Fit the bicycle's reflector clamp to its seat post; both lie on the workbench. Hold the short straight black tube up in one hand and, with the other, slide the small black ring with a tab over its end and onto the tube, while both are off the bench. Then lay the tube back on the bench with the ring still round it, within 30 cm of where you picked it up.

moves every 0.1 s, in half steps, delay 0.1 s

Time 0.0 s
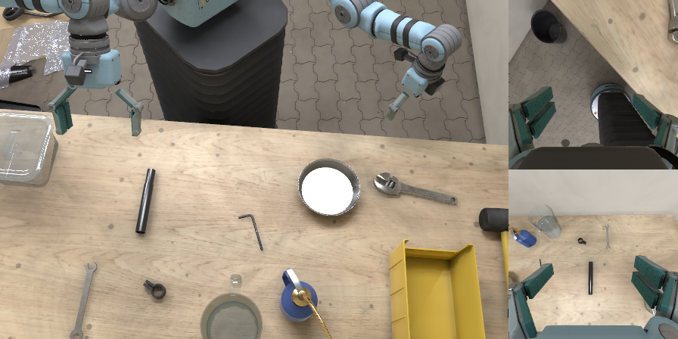C566 R435687353497578437400502507120e381654411 L602751412500600500425500434120e564712455

hold
R500498498500502498500
R500492486497506490500
R500480464493516475500
R495470437489528456500
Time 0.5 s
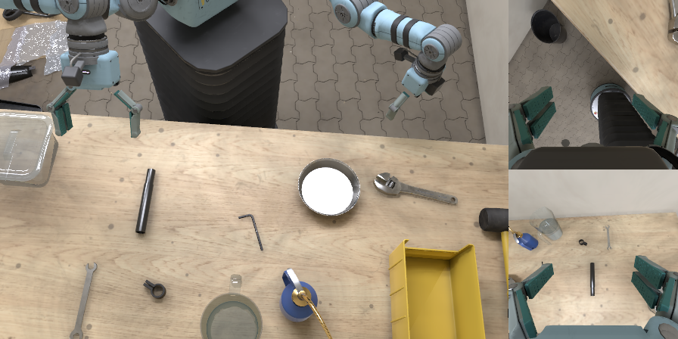C566 R435686351499577437401507510120e381655410 L602751412500600500425500434120e564712455

R488466412489540440500
R477470392493552427500
R464484377498564415500
R455510368505574408500
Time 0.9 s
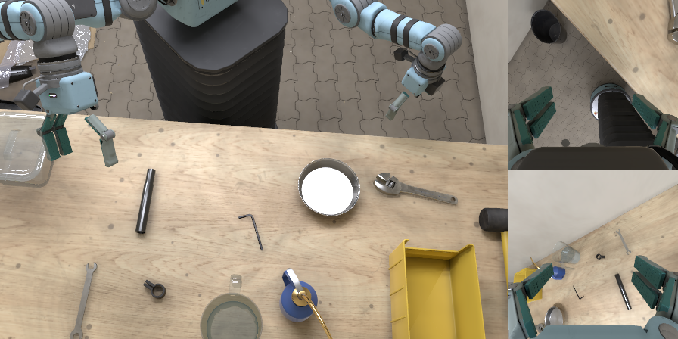C566 R431680333513572432421549537120e380667401 L602751412500600500425500434120e564712455

R457548368517582407500e546620415
R471590374531584413500e566608421
R491628386542584418500e583602427
R523658410551582430500e599596433
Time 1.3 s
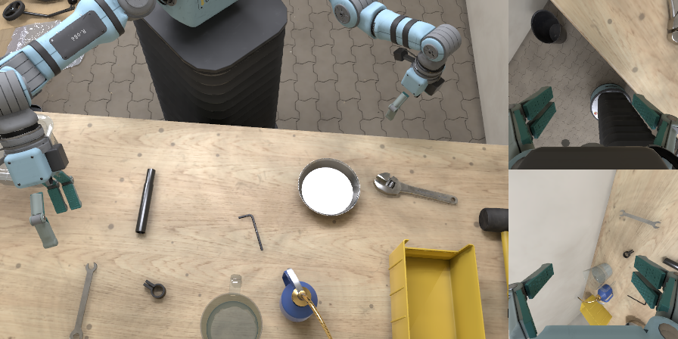C566 R423693306523572435495568573120e388690384 L602751412500600500425500434120e564712455

R551672440557574444500e605580446
R574668469559564461500
R587654494558552473500
R589630513550542484500
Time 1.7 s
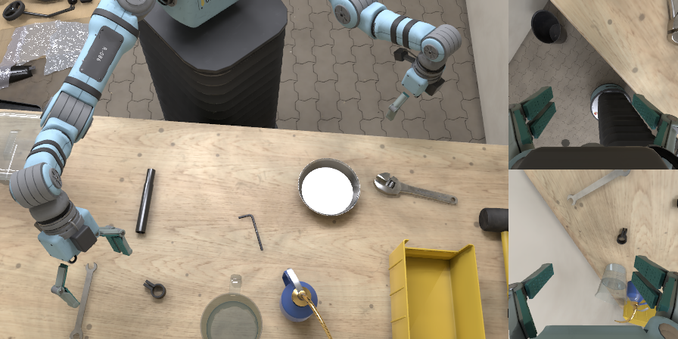C566 R434728295527586456554524581120e410707373 L602751412500600500425500434120e564712455

R576598521539530493500
R558568521529520497500
R533534514514510500500
R513512508
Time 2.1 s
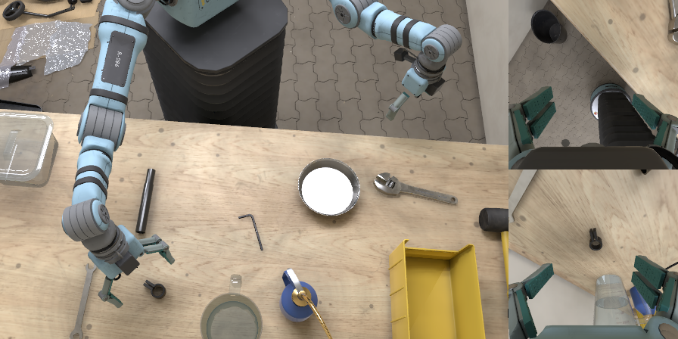C566 R448746298526593474569501572120e426713369 L602751412500600500425500434120e564712455

R502502502500502500500
hold
hold
R500510500500500500460
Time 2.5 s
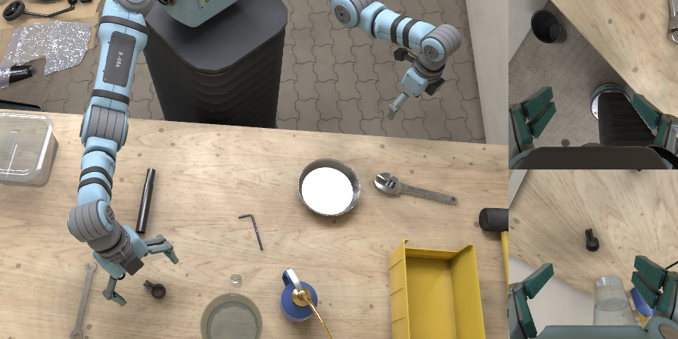C566 R449747299525593475570500571120e427714369 L602751412500600500425500434120e564712455

R500522498500500500460
R500534496500500500460
R500538496502500500460
R503542494500500500460
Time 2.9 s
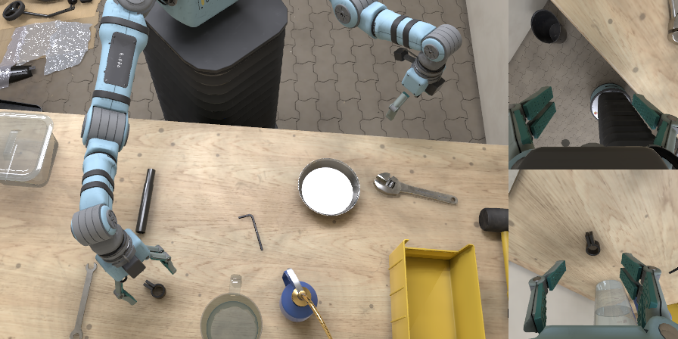C566 R449752298525593475570500571079e427715370 L602751412500600500425500434120e564712455

R505540495500500500478
R504536497
R504532497
R504528497
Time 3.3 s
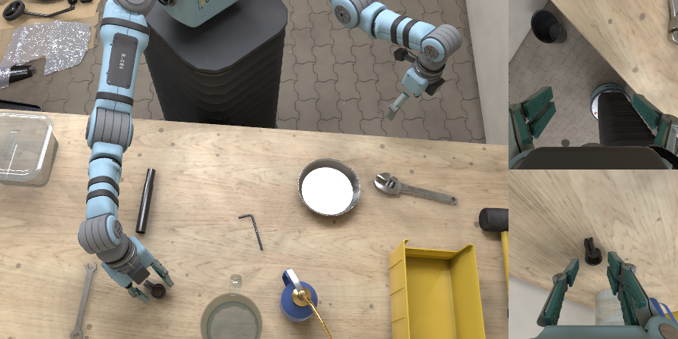C566 R450760297526594476570499571048e429716370 L602751412500600500425500434120e564712455

R502522498
hold
R500504500
hold
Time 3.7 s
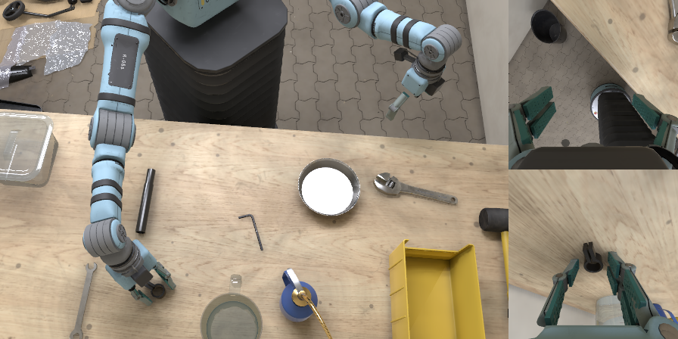C566 R450764297525594476570500571048e430717370 L602751412500600500425500434120e564712455

hold
R500498500500500500460
R500498500500500500460
R500498500500500500460
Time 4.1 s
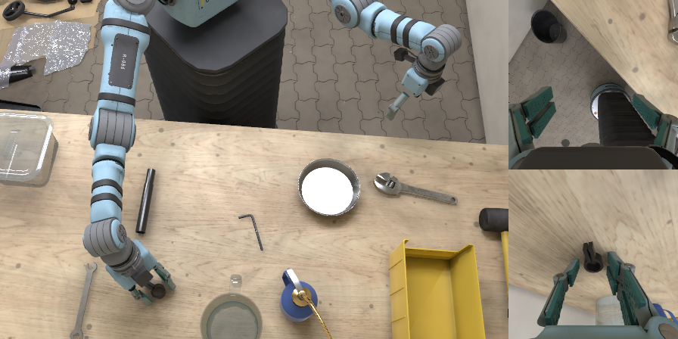C566 R450764297525594475570500571042e430717370 L602751412500600500425500434120e564712455

R500500500500500500466
hold
hold
R500482500 L500500500500500500460
R500462502 L500500500500500500460
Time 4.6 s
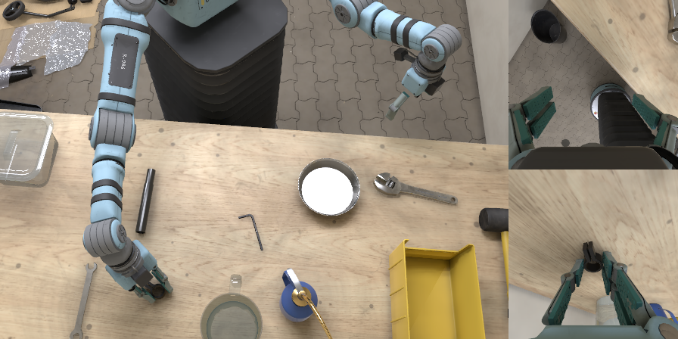C566 R450764297525594476570499571031e430717370 L602751412500600500425500434120e564712455

R503442504498496500500 L500498502500500500460
R509430507496488500500 L500498502500500500460
R524436517492470503500 L500500502500500500460
R537450529485454506500 L500500500500500500460
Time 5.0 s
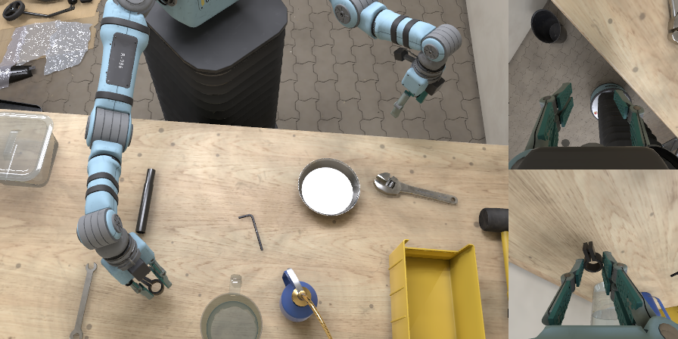C566 R452752297526593474566502575031e429715370 L602751412500600500425500434064e564712455

R544464533483444506500 L500500500500500500470
R544470533483442506500
R546476534481442506500
R546478534479442506500
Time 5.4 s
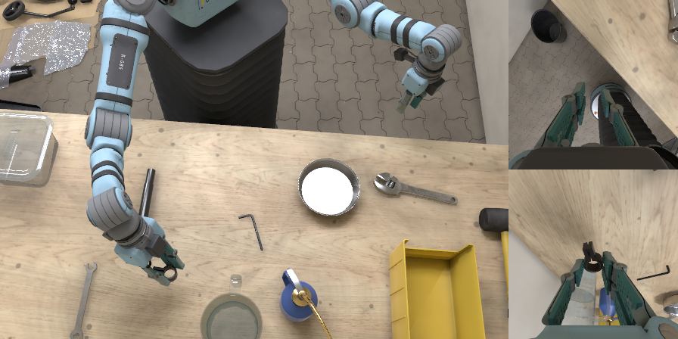C566 R461744304531591473533516593031e428718371 L602751412500600500425500434027e564712455

R546480534479442506500
R546480534479442504500
R546482534479442506500
R546482536477442505500
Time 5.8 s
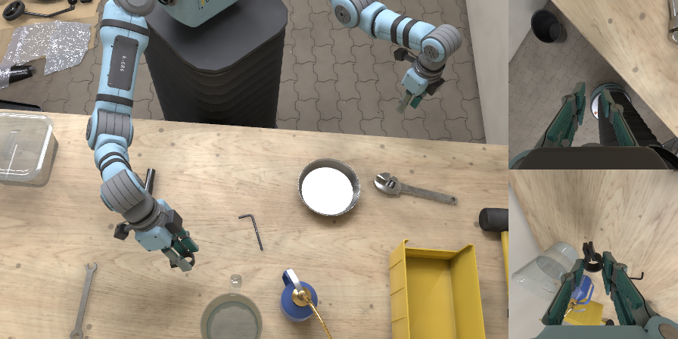C566 R470740311537589472494532595031e427721372 L602751412500600500425500434027e564712455

R546482534477444505500
R546482534475444505500
R548484534475444505500
R546486534475444503500 L500498498
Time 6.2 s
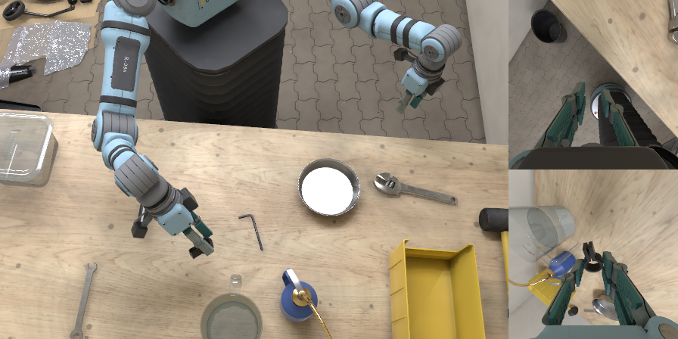C566 R479736318544586473457546578031e429724373 L602751412500600500425500434027e564712455

R546484534473444503500 L493492487496494502500
R546484534473446503500 L483482474491488505500
R546484536471446503500 L472472462487482509500
R548484536471446503500 L467466454485476510500
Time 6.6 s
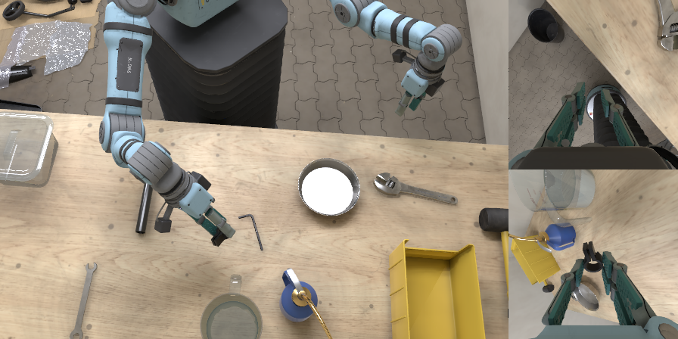C566 R489733324551583476431556546031e433726374 L600749408498600497428496430027e564711454

R548484536470446502500 L464462451484474512500
R548484534470446500500 L462460451486476512500
R546486534470450500500 L461460455486476512500
R546484536468448500500 L459458455486476514500
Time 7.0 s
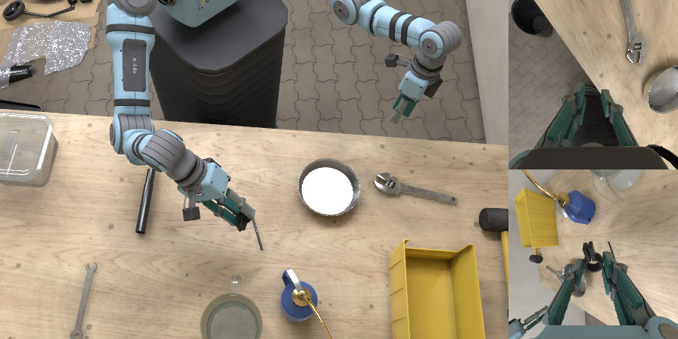C566 R500730332559578479420560500031e439729375 L591740397491598485444482419027e562705451

R546484536468448500500 L459458457488476517500
R546486536468450498500 L459458459488478517500
R548486536466452498500 L458456461490478517500
R546486536466452498500 L458456463490478519500
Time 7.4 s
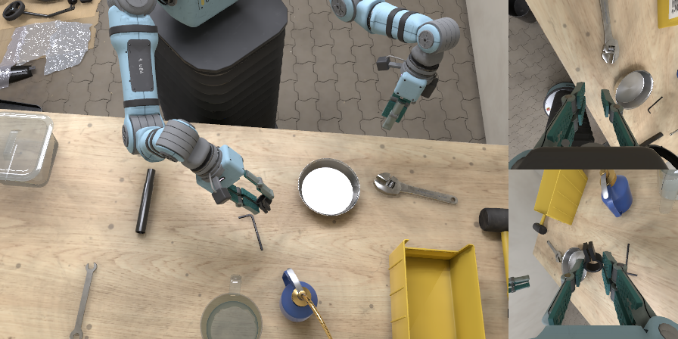C566 R508727339565574483426556462031e444730376 L584733390485596476459472413027e560701449

R546484536464452496500 L456456465492478519500
R546484536464452496500 L454456466492480519500
R546486536464454496500 L453454470494480519500
R546484536463454494500 L455454472495480522500
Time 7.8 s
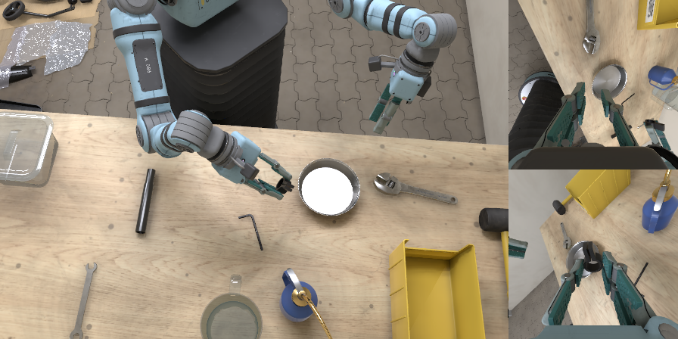C566 R518724346571569487446542427031e451732379 L574724382477592468477463410027e558695447

R548484536461454493500 L453452472495480522500
R548484536461454493500 L453452474497482522500
R548484538461456491500 L452452476497482522500
R548482538461456491500 L450452478499482524500
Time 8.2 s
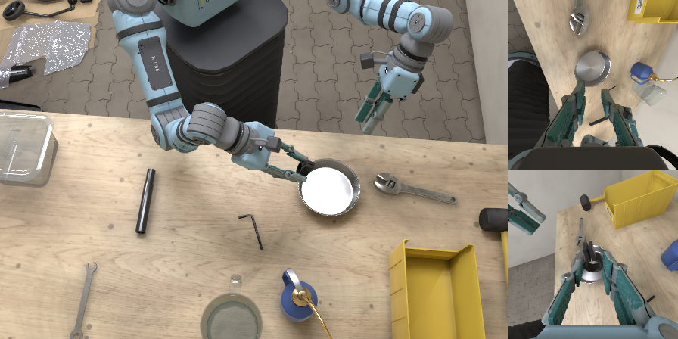C566 R528721353577564493476519405031e459733382 L565714377468587463495460409027e555690445

R548482538461458489500 L448454480499482524500
R546482538461460489500 L450454484501484522500
R538482535465466490500 L457460487502488520500
R529482526475476493500 L471470490500492514500
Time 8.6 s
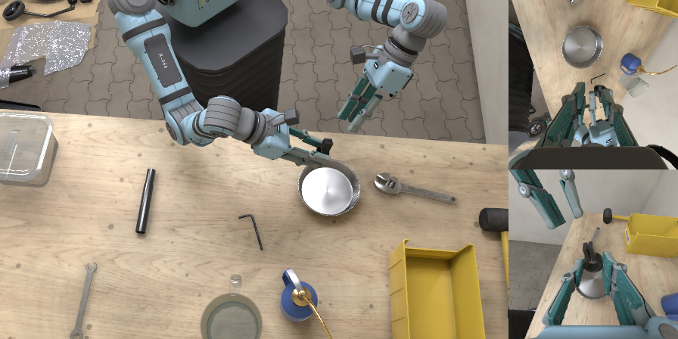C566 R538718361582557500505492400031e467734386 L554704373460582459513461409027e553685444

R516488514487488494500 L484484496499494508500
R505496505496496498500 L494494499500498504500
hold
hold
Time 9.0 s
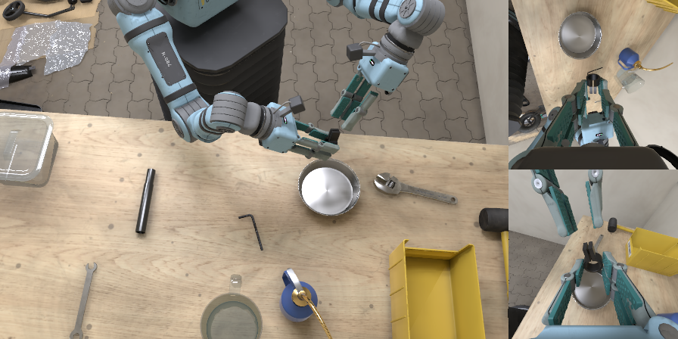C566 R541716364584555501512484402031e470734388 L551702372457580458518462409027e552684444

L497514496
L493526489
L488530484500500502500
L486530484
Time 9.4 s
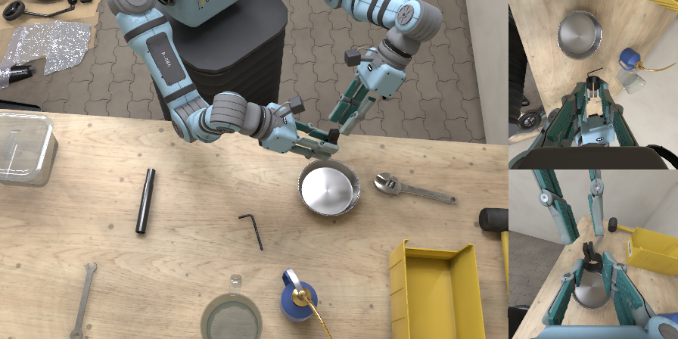C566 R541716364584555501512484402031e470734388 L550705371456580458518462409027e551685443

L488526486
L491516491
L495508495
L498502500
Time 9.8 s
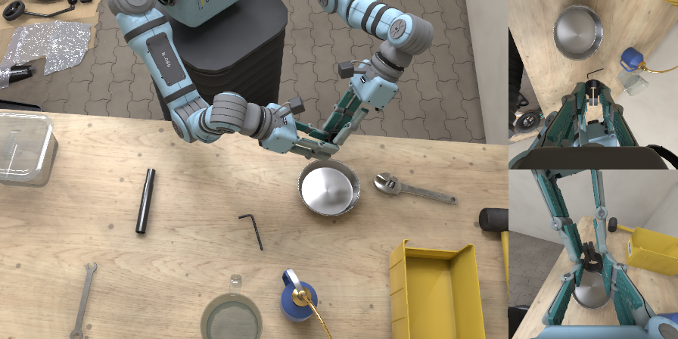C566 R541716363584555502512484402031e470734388 L548710368456579458518462409027e550687442

hold
hold
L500500500498500500473
hold
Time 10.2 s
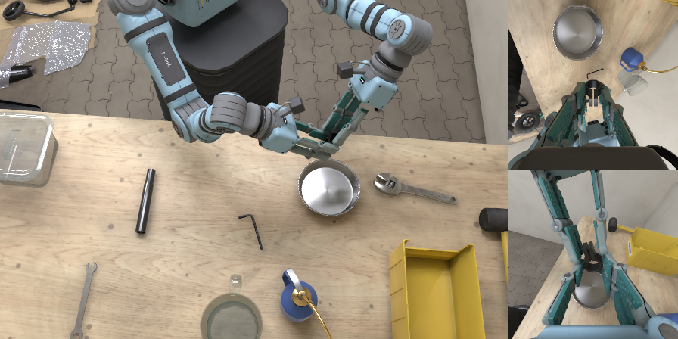C566 R541716364584555502512484402031e470734388 L548710368456579458518462409027e549688442

hold
hold
hold
hold
R500498502500500500517
